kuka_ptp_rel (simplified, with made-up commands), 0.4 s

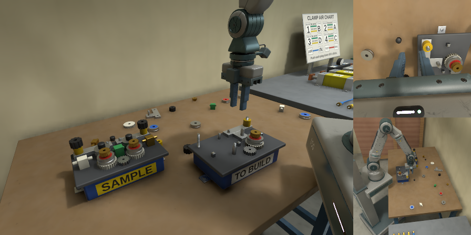R joints 31 20 -4 134 3 26 -92, 350 -198 129, 0 0 -100, -82 57 0, 27. Torso joints 556. Base. Camera 299 397 359, 36 -83 -42, -92 -38 -5

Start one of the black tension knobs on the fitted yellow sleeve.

PTP_REL {A1 1.28, A2 10.49, A3 2.23, A4 -15.94, A5 -1.79, A6 5.26, A7 -4.48}
GRIP(47.4)
